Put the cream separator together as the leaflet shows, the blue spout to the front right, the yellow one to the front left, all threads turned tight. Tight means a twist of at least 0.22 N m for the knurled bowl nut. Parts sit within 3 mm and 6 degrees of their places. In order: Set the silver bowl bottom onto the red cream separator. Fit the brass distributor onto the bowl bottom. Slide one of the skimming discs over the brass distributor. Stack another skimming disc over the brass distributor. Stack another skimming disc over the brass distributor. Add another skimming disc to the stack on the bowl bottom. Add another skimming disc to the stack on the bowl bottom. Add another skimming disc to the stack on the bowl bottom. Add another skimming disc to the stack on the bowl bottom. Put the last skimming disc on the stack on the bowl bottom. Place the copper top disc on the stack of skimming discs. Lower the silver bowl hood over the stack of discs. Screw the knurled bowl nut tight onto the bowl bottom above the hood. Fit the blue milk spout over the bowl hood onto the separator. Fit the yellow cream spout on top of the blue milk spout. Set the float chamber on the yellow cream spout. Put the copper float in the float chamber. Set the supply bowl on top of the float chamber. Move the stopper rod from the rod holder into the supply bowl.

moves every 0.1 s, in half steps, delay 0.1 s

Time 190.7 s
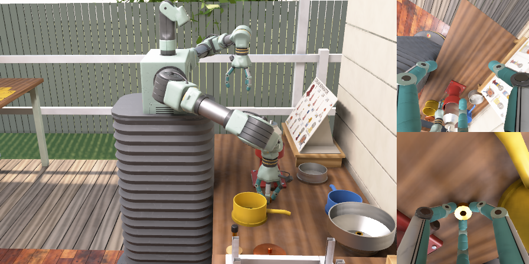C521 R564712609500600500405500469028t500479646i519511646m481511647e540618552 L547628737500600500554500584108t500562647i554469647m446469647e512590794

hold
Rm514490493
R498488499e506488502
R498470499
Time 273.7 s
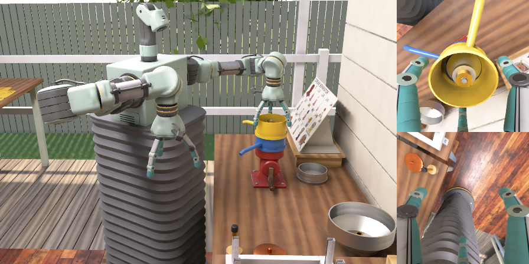C521 R474628519500600500400500510142t500419647i570541647m430541647e408575494 L572641653500600500508500600142t500580647i569460647m430459647e561599720

L570440508500510500500
L601458513500510500500
L624478516500512500500
L630492516500512500500
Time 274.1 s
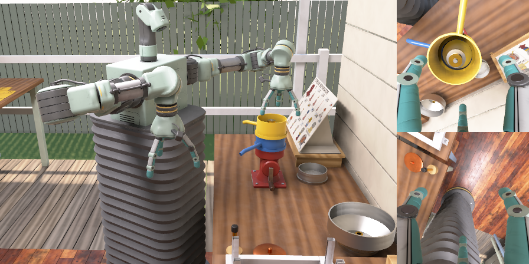C521 R474628519500600500400500510142t500419647i570541647m430541647e408575494 L584632654500600500513500599142t500581647i570460647m430459647e563593717

L628512516501512498500
L622532515501512498500
L604564512501512498500
L583592509501512498500
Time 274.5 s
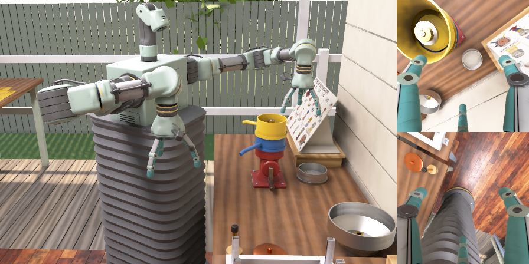C521 R474628519500600500400500510142t500419647i570541647m430541647e408575494 L606634657499600500520500598142t500581647i570460647m430459647e566593711

L560616508501512498500
L543626505499512497500
L530632506499512497500
L521632502499512497500
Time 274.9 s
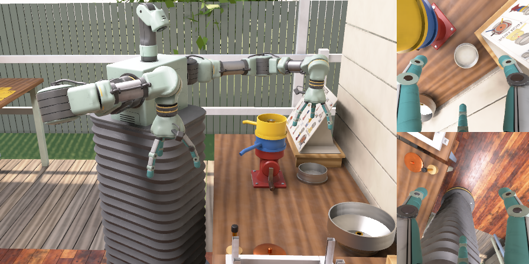C521 R474628519500600500400500510142t500419647i570541647m430541647e408575494 L617654658499600500527500596142t500581647i570460647m430459647e567603707

L514634504501512498500
L510632502501512498500
L506630502499512497500
L502626501498510499500
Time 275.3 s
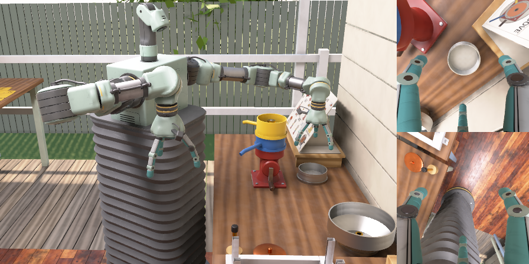C521 R474628519500600500400500510142t500419647i570541647m430541647e408575494 L620677658499600500534500594142t500581647i570460647m430459647e567614704

L500606500498508499500
L498580499
L497546501
hold
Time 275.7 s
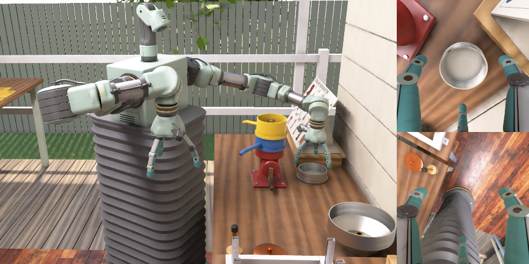C521 R474628519500600500400500510142t500419647i570541647m430541647e408575494 L620695658499600500538501593142t500581647i570460647m430459647e566622701

L497502501501500498500
hold
L499496502
hold
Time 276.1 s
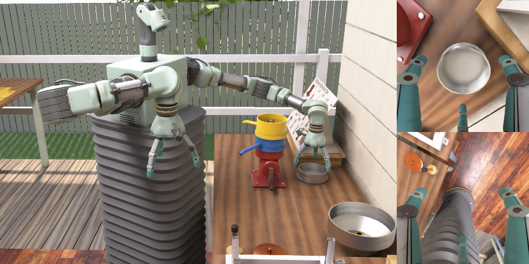C521 R474628519500600500400500510142t500419647i570541647m430541647e408575494 L620696658500600500538500593142t500581647i570460647m430459647e565622701

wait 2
L498516499t500496500i497502500m503502500
L501536498t500495500i496502500m504502500
L499552497
L501550498t500497500i497502500m503502500
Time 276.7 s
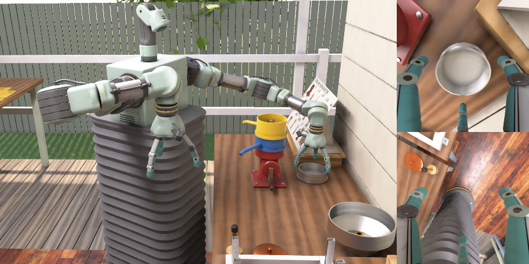C521 R474628519500600500400500510142t500419647i570541647m430541647e408575494 L621700658500600500538500593138t500577647i567462647m433461647e565625698

L497534501t500497500i496502500m503502500
Lt500497500m503502500
L497502501t500497499i497502499m503502499
Lt500497499i497502499m503502499
